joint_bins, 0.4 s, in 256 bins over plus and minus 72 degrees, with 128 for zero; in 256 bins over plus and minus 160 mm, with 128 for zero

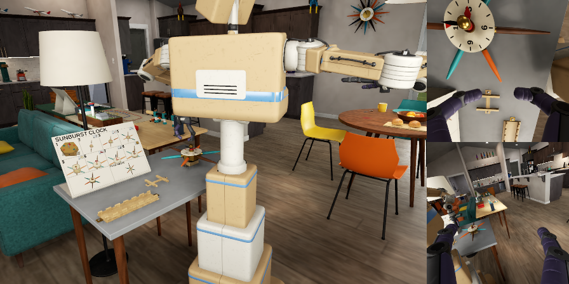R joints 105 123 -100 101 -56 70 144, 236 -452 494, 54 83 -14, 79 -56 -27, 126, tips 0 -74 146, 0 74 147. L joints 70 60 -109 140 -74 -34 -118, 172 324 187, -1 1 -100, -26 -97 0, 45, tips 0 31 130, 0 -31 131. Torso joints 697. Base. Camera -1069 -385 637, 87 38 -31, 40 -92 -2

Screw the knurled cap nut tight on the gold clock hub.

done
